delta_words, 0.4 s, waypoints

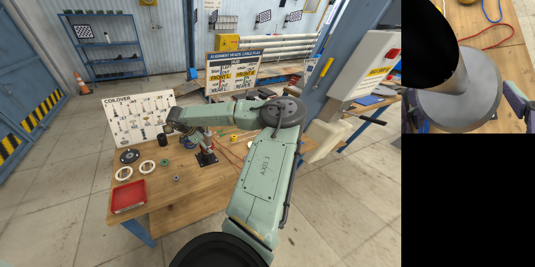R 36 502 496, 54 81 20, 25 7 -97, 91. Base. Head 17 41. Camera 623, 0 66 76, 100 0 0

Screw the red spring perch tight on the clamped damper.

R left 1 down 1 away 3 ccw 51 B500500500 E499500
